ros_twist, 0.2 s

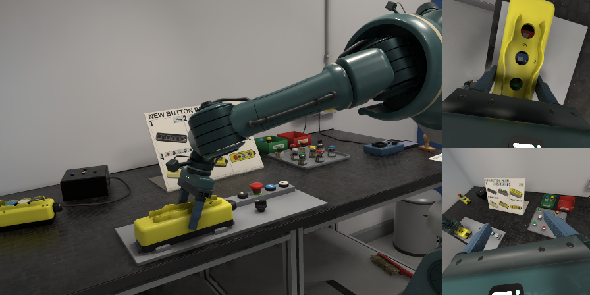R 428 -273 435, 82 35 -44, 39 -92 -1, 110. L 477 406 55, 5 35 -93, 99 -15 0, 74. Base. Camera -307 857 459, 78 -57 -24, -60 -79 -7

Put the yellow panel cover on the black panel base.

right_twist: {linear: {x: 0.000, y: 0.000, z: 0.000}, angular: {x: 0.00, y: 0.00, z: 0.00}}
right_gripper: {position: 0.110}
left_twist: {linear: {x: 0.000, y: 0.000, z: 0.000}, angular: {x: 0.00, y: 0.00, z: 0.00}}
left_gripper: {position: 0.064}
cmd_vel: {linear: {x: 0.000, y: 0.000}, angular: {z: 0.00}}
